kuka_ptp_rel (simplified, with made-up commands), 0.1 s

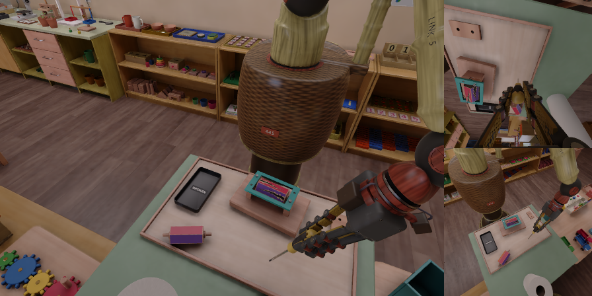R joints -33 14 70 56 -31 53 129, 548 203 855, 10 -42 -90, 96 26 -2, 24. Torso joints 267. Camera 853 170 1312, -67 -36 -65, -47 88 0

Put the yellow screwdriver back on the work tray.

PTP_REL {A1 0.29, A2 2.11, A3 -0.71, A4 -1.69, A5 2.73, A6 -0.77, A7 0.83}
GRIP(20.2)
